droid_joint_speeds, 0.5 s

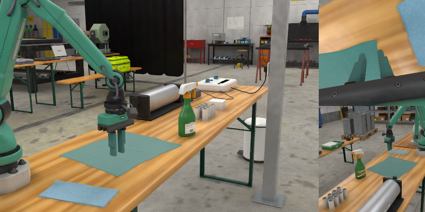R joints 10 14 126 40 44, 344 -60 81, -1 0 -100, -80 -59 0, 24. Camera 181 -1027 435, 29 93 -22, 95 -30 -1

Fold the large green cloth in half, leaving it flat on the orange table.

[0.03, 0.04, 0.01, -0.06, -0.01, 0.78]
